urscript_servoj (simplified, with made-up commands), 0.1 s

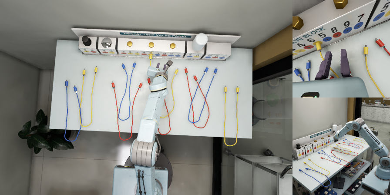R joints -9 42 -17 90 70 2 124, 770 -44 96, 75 -14 -64, -20 -98 -1, 24. Torso joints 538. Base. Camera 494 35 1264, 9 1 -100, 5 -100 0
servoj([-0.1647, 0.7276, -0.3039, 1.5627, 1.2152, 0.0436, 2.1566])
rq_move(169)
set_torso([0.538])
set_base([0.000, 0.000, 0.0000])

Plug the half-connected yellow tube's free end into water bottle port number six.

servoj([-0.0680, 0.6836, -0.2240, 1.6493, 1.2476, -0.0687, 2.1815])
